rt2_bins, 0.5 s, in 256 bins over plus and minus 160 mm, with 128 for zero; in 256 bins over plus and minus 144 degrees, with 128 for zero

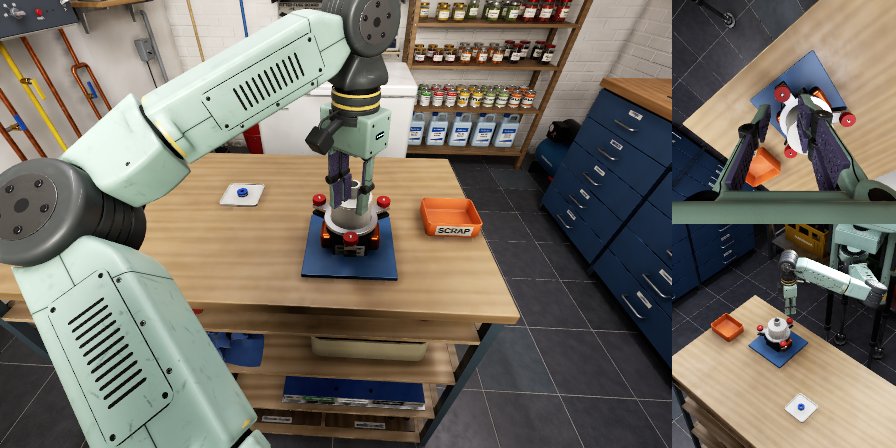R 631 -125 184, 0 0 -100, 79 61 0, 32. Base. Camera 239 -17 475, 75 -16 -65, -21 -98 0

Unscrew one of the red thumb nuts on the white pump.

0 126 127 115 128 128 123 187 128 128 128
